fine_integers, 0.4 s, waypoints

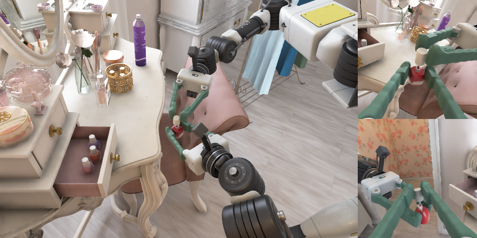R 565 -296 215, 50 86 -11, 87 -50 0, 14. L 564 -293 159, 35 -89 -29, -90 -40 16, 29. Camera 669 150 632, -17 -71 -69, -98 17 6
56478,-29629,21472,-16868,-9680,-15056,1399,56438,-29294,15914,17902,-10096,11793,2937

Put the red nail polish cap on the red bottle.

56336,-29875,20161,-16854,-9687,-15063,22,56431,-29286,15928,18044,-10158,11832,0
